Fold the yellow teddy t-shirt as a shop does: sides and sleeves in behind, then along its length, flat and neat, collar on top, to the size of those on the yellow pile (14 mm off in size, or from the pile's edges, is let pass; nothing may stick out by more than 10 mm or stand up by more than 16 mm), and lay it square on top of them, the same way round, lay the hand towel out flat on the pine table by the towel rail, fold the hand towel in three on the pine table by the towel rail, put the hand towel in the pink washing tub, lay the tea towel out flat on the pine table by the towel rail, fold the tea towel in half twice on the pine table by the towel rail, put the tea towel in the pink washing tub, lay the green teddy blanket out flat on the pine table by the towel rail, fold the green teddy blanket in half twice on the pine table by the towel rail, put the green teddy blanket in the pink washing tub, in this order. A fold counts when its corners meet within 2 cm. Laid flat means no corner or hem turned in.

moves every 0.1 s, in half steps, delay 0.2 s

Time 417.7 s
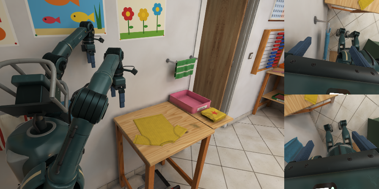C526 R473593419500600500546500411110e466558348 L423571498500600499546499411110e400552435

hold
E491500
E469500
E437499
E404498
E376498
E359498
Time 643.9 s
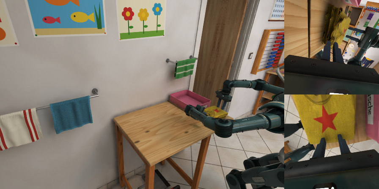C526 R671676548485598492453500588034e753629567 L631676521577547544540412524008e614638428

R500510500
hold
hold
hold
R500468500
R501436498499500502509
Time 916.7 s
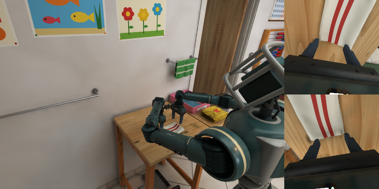C526 R571680506499600500448499585070e644627486 L532681480500600500553500415070e514629407

hold
R498502499
hold
hold
hold
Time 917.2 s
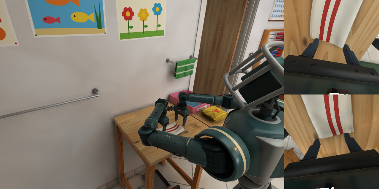C526 R574680501500600500448500585070e648628486 L535681475500600500553500415070e511630404

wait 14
R509508473499500497496 L518508478498500499496
R518518443498500496492 L537518454497500498492
R522524429497500498500 L543522444495500497500
R520522435497500498500 L538522448
R512522461497500498500 L524520468497500498500
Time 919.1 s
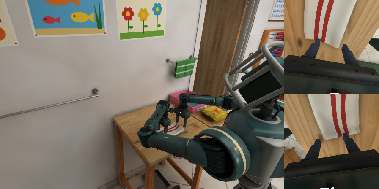C526 R576682495501600499448501585062e650630486 L539683470501600499553499415062e510632402

R504518486 L509518489
R501518498 L503518499
R500518500 L500518500
R500516500 L500516500
R500516500 L500516500
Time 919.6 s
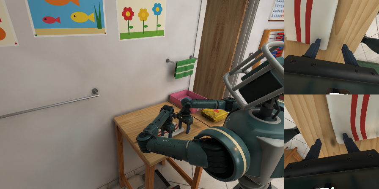C526 R579688486502600497448503585062e653635485 L544689463502600497553496415062e509636398

R500518500 L500518500
R500516500 L500518500
R500510500
hold
hold
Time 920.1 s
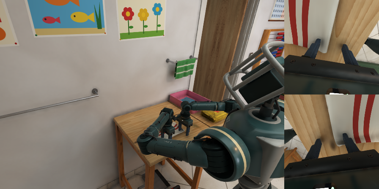C526 R579692486502600497448503585062e653636485 L544693463502600497553496415062e509638398

R506504490 L505504491
R512504479 L512502479
R522504467 L521502466500500500500
R529504456 L526504457e486502477
R532504451500500500500 L528504454500500500500
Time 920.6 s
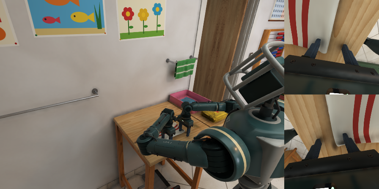C526 R580692484501600498448503585062e654637485 L545693461502600497553497415062e509638397

R532504451 L529502452
R531504453 L529504452500500500500
R530506455502500501500 L528504454502500501500
R522510467512500507500e523502500 L518508466512500507500
R514514480522500513500 L509512482521500515500
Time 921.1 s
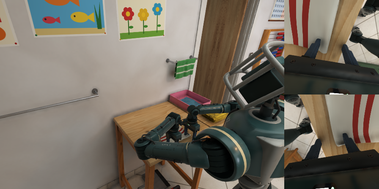C526 R587692472500600498448502585062e661639485 L553693449501600499553499415062e506640392

R510514487529500518500 L506514490526500518500
R510516487529500518497 L506514490529500518497
R508514486529500518500 L506514490531500519500
R508514486529498518500 L506514490531500519500
R507514488529500518500 L506512490529500518500
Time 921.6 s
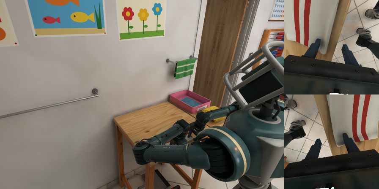C526 R591694467487597520449476583060e667640484 L556695444488597519551523417060e504642387

R509512489529500518500 L504512489529500518500
R506510490527500517497 L502510492527500517500
R505510491526500515495 L501508494525500517495
R504508493526500515500 L502508497525500517500
R506508494526500515497 L503508495527500517496
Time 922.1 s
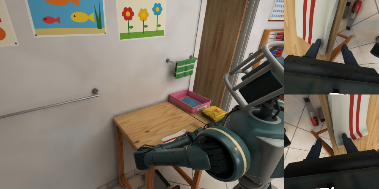C526 R592696464472584546456446572058e670646481 L557697442472585546545553428060e505647384

R506508494526500515500 L503508495527500517500
R504506493526500515496 L503508495526500515497e513516501
R504506493527500517500 L503506495526500515500
R506506494527500517497 L502506492526500515496
R507506492525500517500 L502506492526500515500
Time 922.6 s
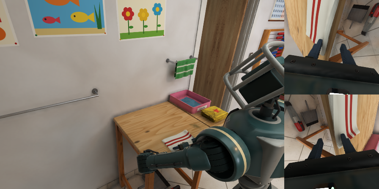C526 R593697463460565565466424556050e670652478 L558698441460565565534576445051e509653383

R506504494524500514492 L501506494523500516492
R502498497515500509500e490508497 L502500497515500509500
R499492502505500503493 L501498498503500502491
R498488503 L497492501
R498486503500500500493 L497494501498500499491
